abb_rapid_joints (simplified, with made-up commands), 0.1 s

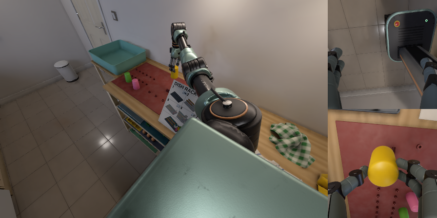R joints 64 48 37 20 -107 -136, 510 -681 1077, -1 -1 -100, -12 99 -1, 42, tips 0 -30 145, 12 30 146, -12 30 147. L joints -50 14 133 12 -85 90, 146 259 788, -5 -4 -100, -16 -99 4, 126, tips 0 75 145, 12 -74 147, -12 -74 147. Torso joints 766. Base. Head -50 51. Camera 101 -60 1522, 40 -48 -78, -77 -64 0
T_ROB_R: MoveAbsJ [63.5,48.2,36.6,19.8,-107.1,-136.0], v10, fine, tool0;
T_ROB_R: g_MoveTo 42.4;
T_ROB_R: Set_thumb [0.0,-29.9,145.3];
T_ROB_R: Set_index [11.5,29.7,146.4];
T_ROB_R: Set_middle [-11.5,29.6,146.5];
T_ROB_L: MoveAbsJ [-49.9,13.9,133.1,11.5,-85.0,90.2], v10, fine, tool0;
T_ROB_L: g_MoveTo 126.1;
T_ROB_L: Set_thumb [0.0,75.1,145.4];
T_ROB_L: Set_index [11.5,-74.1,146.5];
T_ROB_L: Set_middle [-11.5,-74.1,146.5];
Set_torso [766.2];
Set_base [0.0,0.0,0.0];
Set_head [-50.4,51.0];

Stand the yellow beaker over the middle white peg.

T_ROB_R: MoveAbsJ [63.5,48.1,36.6,19.8,-107.1,-136.0], v10, fine, tool0;
T_ROB_R: g_MoveTo 27.9;
T_ROB_R: Set_thumb [0.0,-18.6,142.6];
T_ROB_R: Set_index [11.5,20.9,144.5];
T_ROB_R: Set_middle [-11.5,20.6,144.5];
Set_base [0.4,0.4,-0.3];
Set_head [-50.3,51.0];
